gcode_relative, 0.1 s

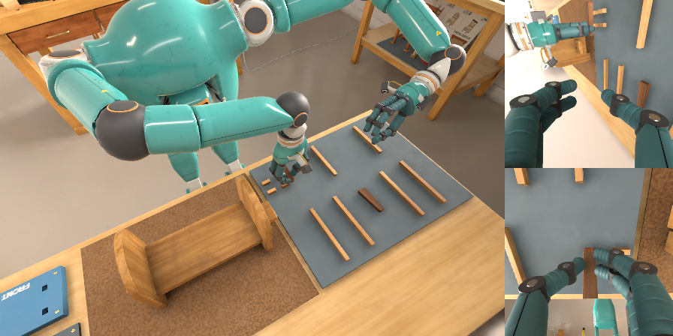R 417 153 850, 1 2 -100, 2 -100 -2, 9, tips 0 -12 144, 12 13 146, -12 14 146. L 476 356 954, 16 -89 -43, 14 45 -88, 30, tips 0 24 146, 12 -23 147, -12 -23 147. Base. Camera 742 -77 1445, -54 21 -81, 45 89 -8

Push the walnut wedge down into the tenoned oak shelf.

T1 G91 G1 X3.6 Y5.3 Z6.7 A1.8 B0.5 C-7.2 S0.0
T2 G91 G1 X0.0 Y0.0 Z0.0 A0.0 B0.0 C0.0 S30.0
